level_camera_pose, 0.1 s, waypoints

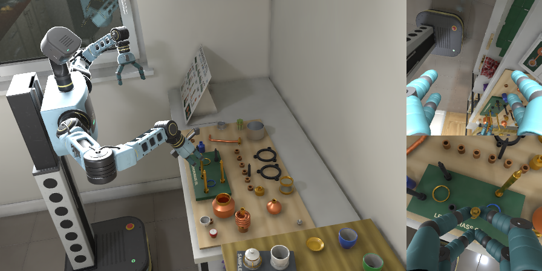R -100 980 1237, 44 86 24, 48 0 -88, 4, tips 18 -9 129, 19 11 130, -19 5 130, -19 -4 130. L -421 852 1743, 13 94 -32, 93 0 38, 99, tips 19 58 131, 19 -57 131, -19 -57 131, -19 57 131. Base. Camera 1110, -4 57 82, 100 8 0
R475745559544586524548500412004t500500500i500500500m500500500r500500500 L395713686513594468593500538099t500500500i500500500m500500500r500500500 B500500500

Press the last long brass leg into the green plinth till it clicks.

R475745560545587521548496412000t501526484i500459466m500461465r500540462 L395713686513594468593500537099
